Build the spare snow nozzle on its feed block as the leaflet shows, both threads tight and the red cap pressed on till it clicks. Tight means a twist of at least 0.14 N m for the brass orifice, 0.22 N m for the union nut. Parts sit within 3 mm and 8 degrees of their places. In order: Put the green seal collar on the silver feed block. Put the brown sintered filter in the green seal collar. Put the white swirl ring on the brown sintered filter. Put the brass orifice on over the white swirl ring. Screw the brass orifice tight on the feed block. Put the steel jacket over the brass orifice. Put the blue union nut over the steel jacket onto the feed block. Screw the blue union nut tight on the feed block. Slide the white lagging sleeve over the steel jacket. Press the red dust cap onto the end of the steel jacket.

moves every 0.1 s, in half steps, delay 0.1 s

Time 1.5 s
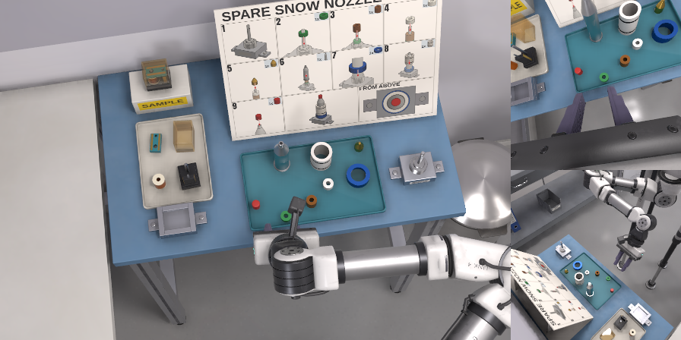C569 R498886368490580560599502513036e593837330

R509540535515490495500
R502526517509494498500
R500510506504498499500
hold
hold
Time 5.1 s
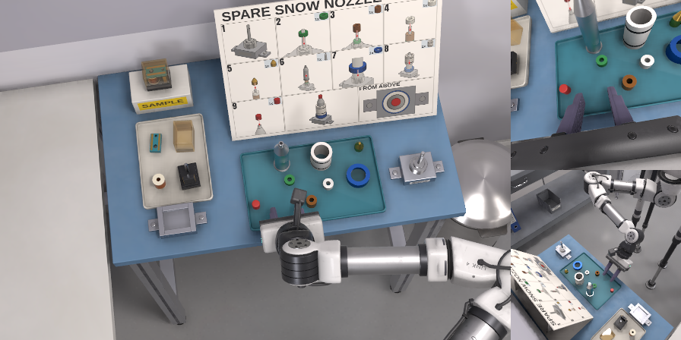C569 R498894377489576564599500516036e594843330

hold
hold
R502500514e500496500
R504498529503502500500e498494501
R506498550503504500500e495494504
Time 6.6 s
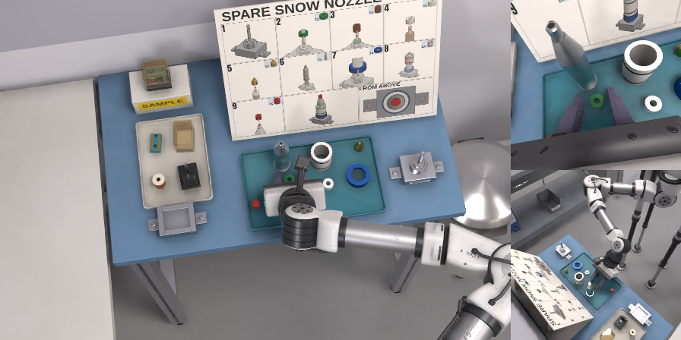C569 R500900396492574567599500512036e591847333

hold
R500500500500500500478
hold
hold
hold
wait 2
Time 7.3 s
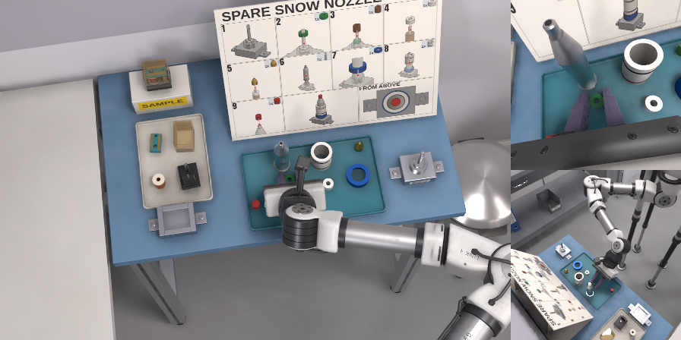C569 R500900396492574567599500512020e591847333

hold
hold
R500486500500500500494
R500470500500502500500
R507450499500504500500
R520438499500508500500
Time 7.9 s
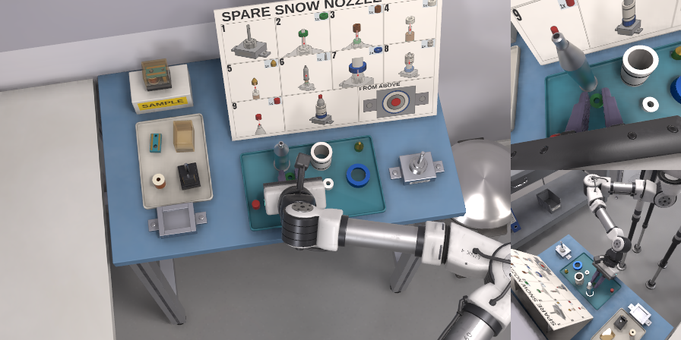C569 R501894396493574567599500511020e591844332

R557442499499514498500e529462470
R594454496497516500500e551468443
R615462496498518501500e564476424
R620464495498518501500
R618464496499518498500
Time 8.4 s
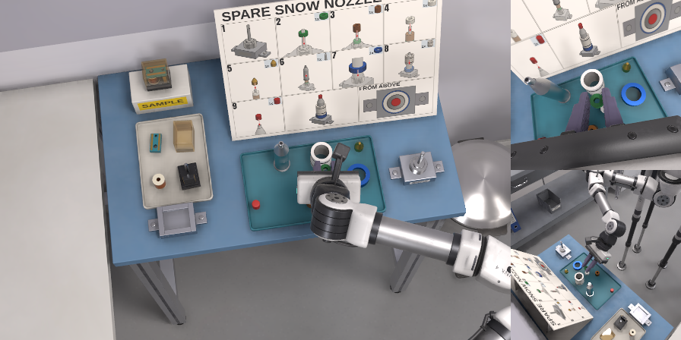C569 R527881394503575566600501495020e604837317

R618464496500518497500
R618464496502520499500
R618464496500518500500
R611470497500518500500
R597478499502516499500
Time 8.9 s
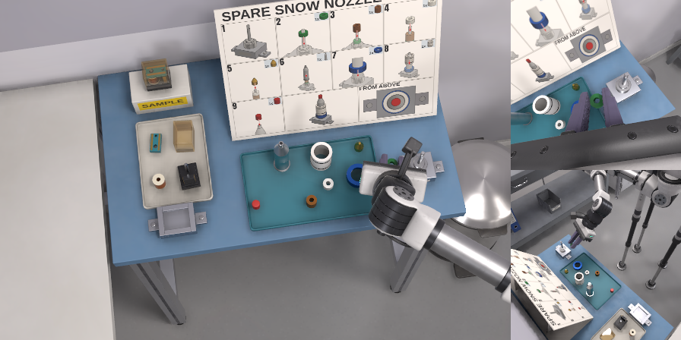C569 R556872393514574565598500479020e615835297

R563496506502512499500
R533512511502508499500
R511514509
hold
hold
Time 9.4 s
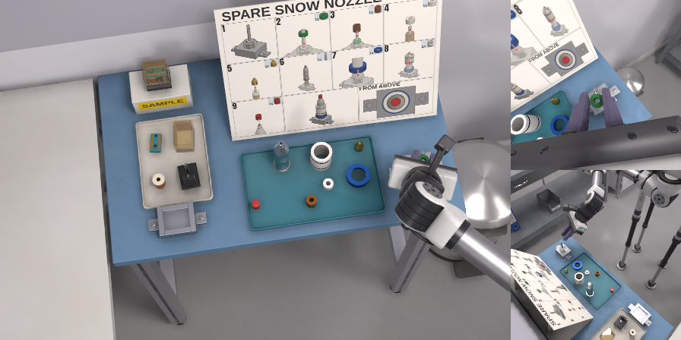C569 R563873395517574565597500475020e616836293

hold
R500502503
R501502507
R501502510
R502504511
R502504511e498494504
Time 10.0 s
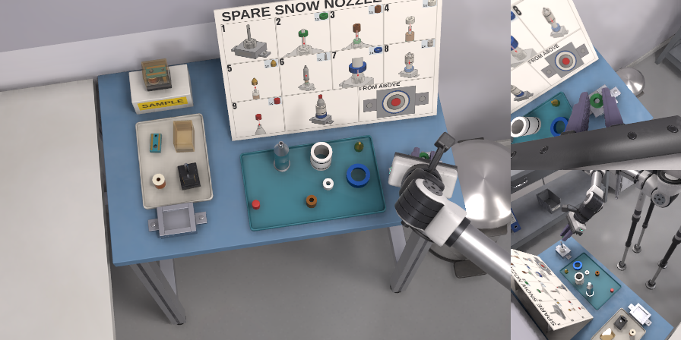C569 R563874397517574565597500475020e616836294

R502502511
R502500511
R502502511
R503504510
R502506509
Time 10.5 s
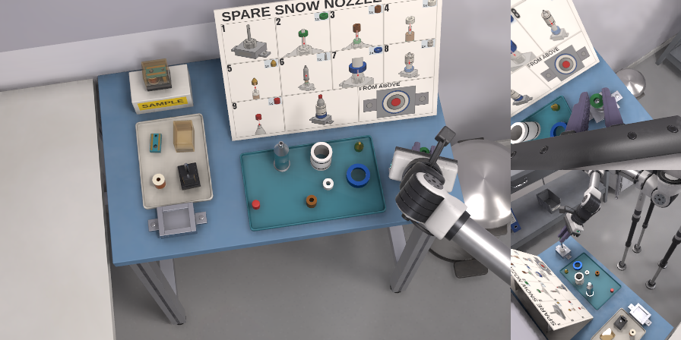C569 R564875400517574565597500475020e615835296

R501508507
R500510503
R500512500
R500512500
R500512500
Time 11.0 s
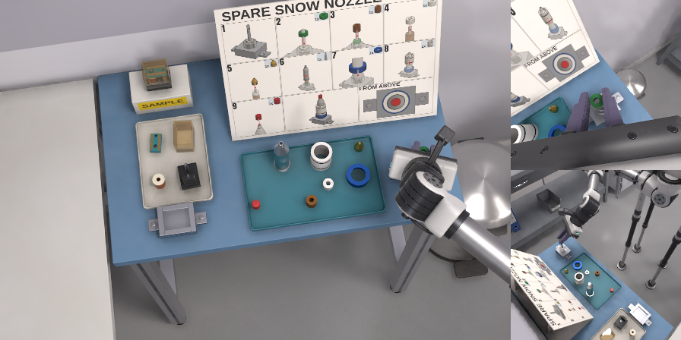C569 R564878401517574565597500475020e615837297

R500512500
R500512500
R500512500
R500512500
R500512500
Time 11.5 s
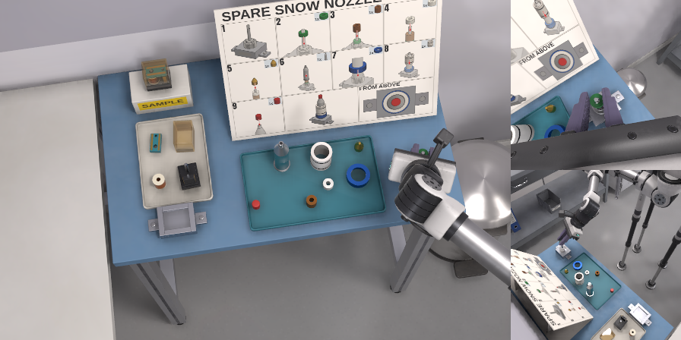C569 R564881400517574565597500475020e615839297

R500512500
R500512500
R500512500
R500512500
R500512500
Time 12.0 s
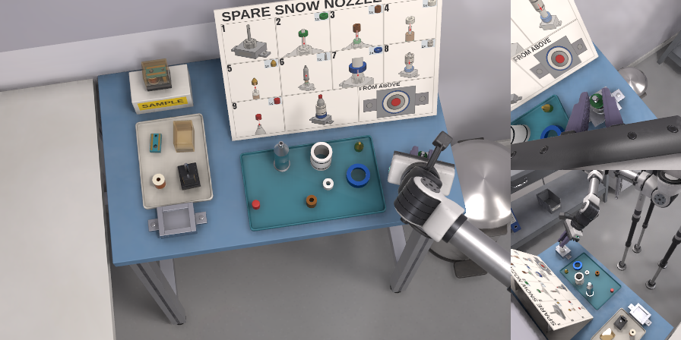C569 R564884400517574565597500475020e615841297

R500512500
R500512500
R500512500
R500512500
R500512500
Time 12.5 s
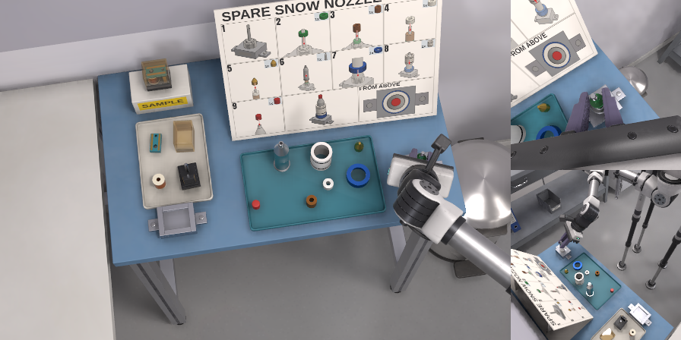C569 R564887401517574565597500475020e615842297

R500512500
R500512500
R500512500
hold
hold
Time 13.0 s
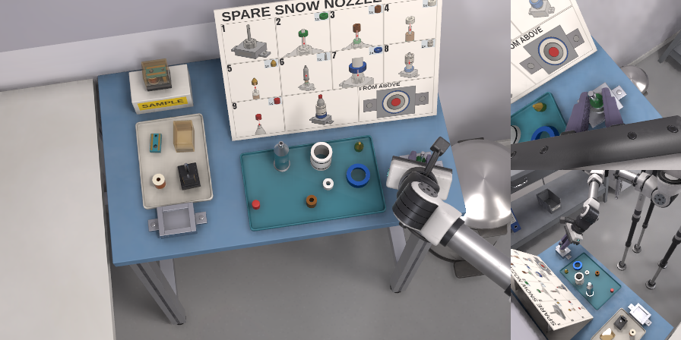C569 R564890401517574565597500475020e615844297

hold
R500500500500502500515
R500500500500500500514
R500502500500500500500
hold
hold
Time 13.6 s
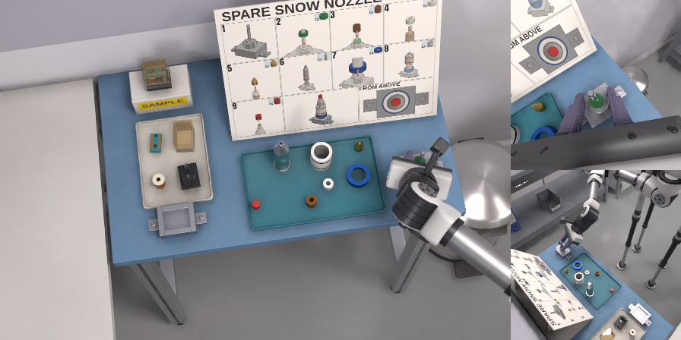C569 R564890401518574565597500474034e615844297

hold
R499496496
R495490485
R491482471
R482470452498494501500
R462468440498490501505
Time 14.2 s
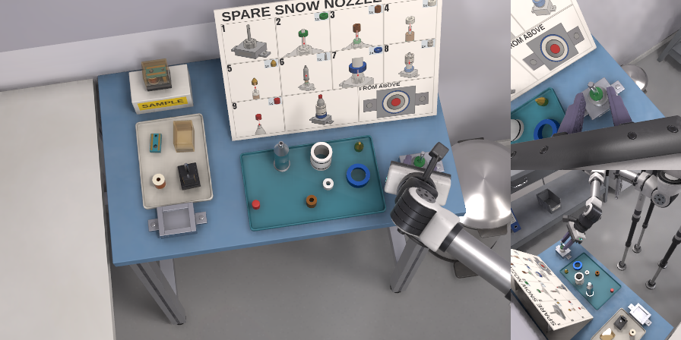C569 R561885393516574565597500477034e617842294

R425482446497486500500e498476504
R391500459497482500500
R376508467496480501500
R376508467496482501505
R378508465498482501497
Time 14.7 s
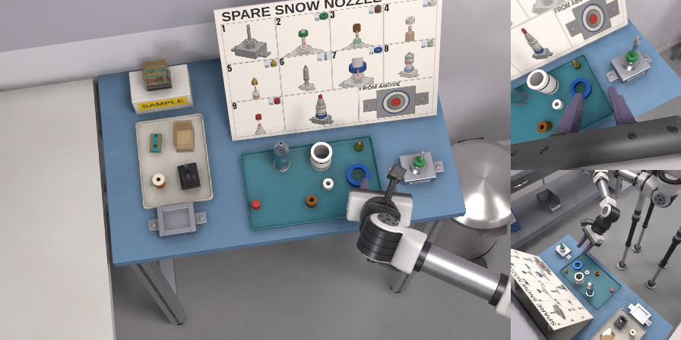C569 R533885382505576565600500492039e612839304

R380510468500480500500
R391516475498482501500
R414522487498484501500
R450528501500488500500e473506536
R481526509500492500500
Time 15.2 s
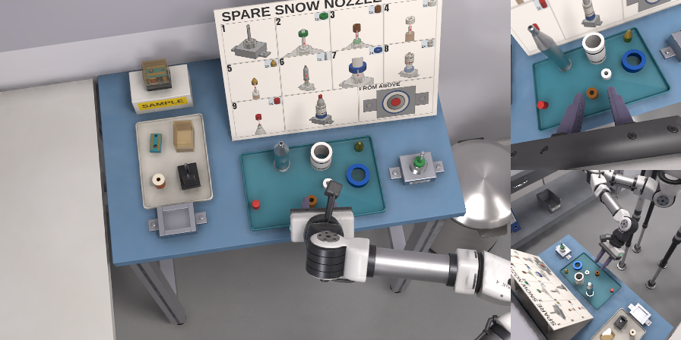C569 R511890379497576565600500505036e602841321

R495514507
hold
hold
R501504507
R499510514
R499522520
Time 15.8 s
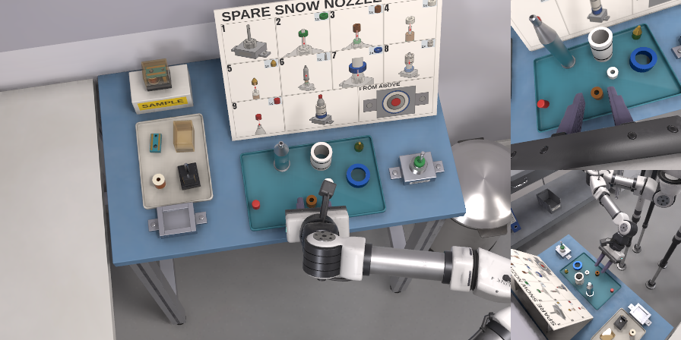C569 R511892381496576565600500506036e601842322

R497528521
R499530514
R500526506
R498516501
R498508501
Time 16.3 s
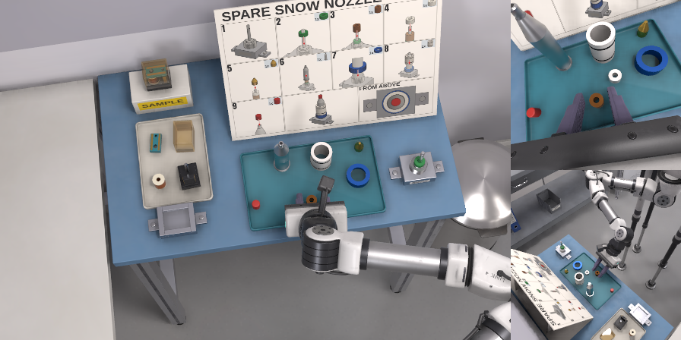C569 R511899384496576565600500506036e600846323

hold
hold
R502500499500500500479
hold
R500500500
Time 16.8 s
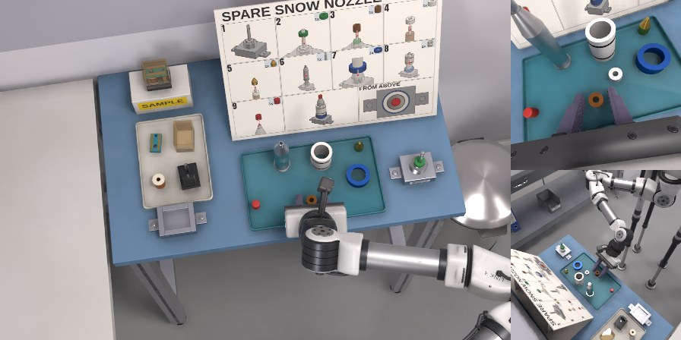C569 R511899384496576565600500506029e600846323

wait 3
R500500500500500500494
hold
hold
R500486500
R504472502
R524456503500504500500
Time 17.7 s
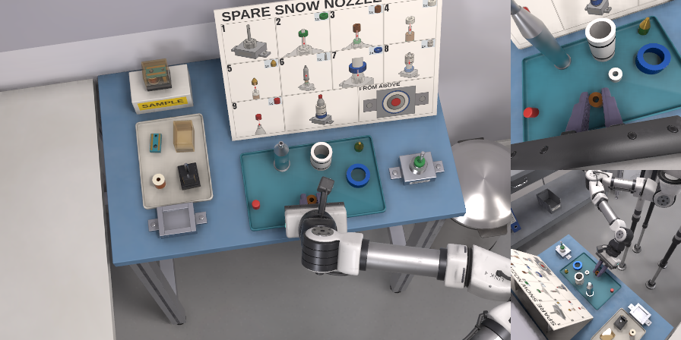C569 R511896384496576565600500506020e600845323

R548448506500510500500
R577444513500516500500
R599448517500518500500
R611452518499518498500e544474425
R613452518500518500500e537472423
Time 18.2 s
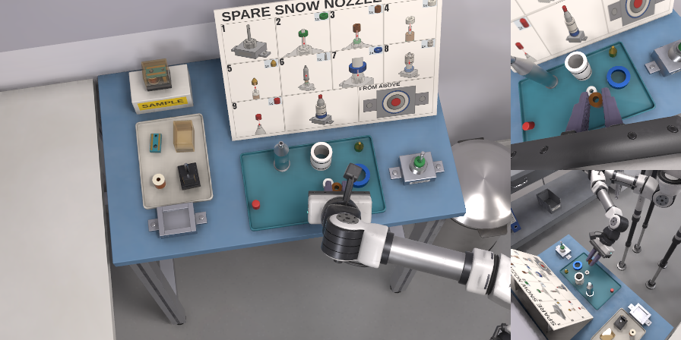C569 R528885387503576565600500495020e609838309

R611452518500518500500
R609454519500518500500
R601458519500518500500
R589468518502516499500
R560490517502512499500
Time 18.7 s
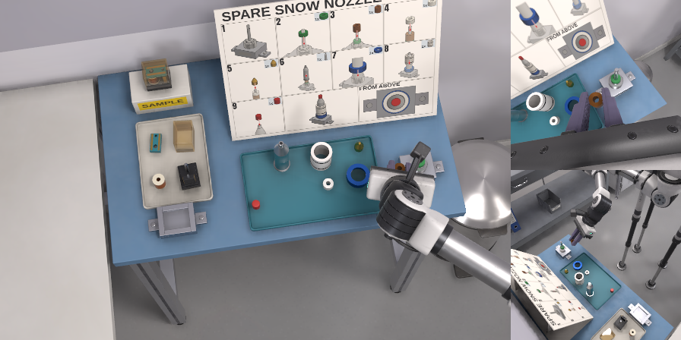C569 R556873391513576563598501479020e616834294

R530510516502508499500
R509514511
hold
hold
hold
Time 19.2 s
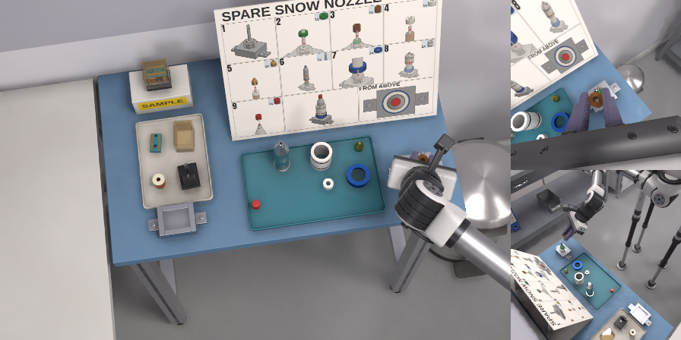C569 R562874394516576563597500475020e616835293

hold
R501500504
R502500509
R502500511
R502500511
R503500510
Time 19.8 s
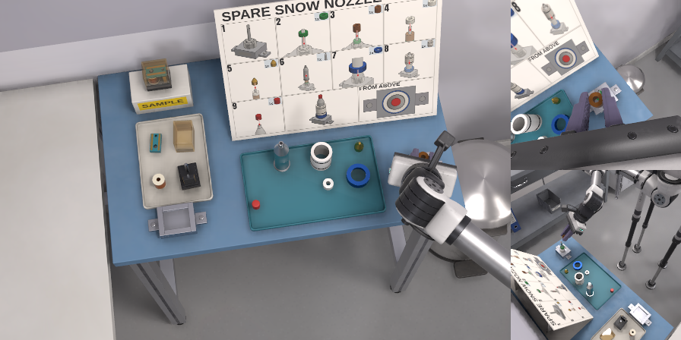C569 R562874396516576563597500475020e615835295

R505502512
R505502512
R502502511
R502500511
R502502511
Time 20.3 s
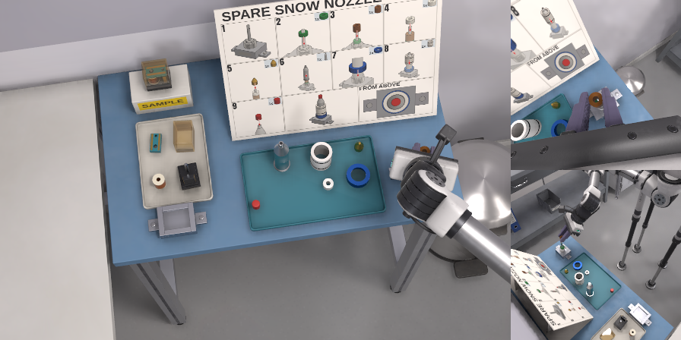C569 R563874400517576563597500475020e615836296

R502504509
R501508504
R500510503
R500512500
R500512500
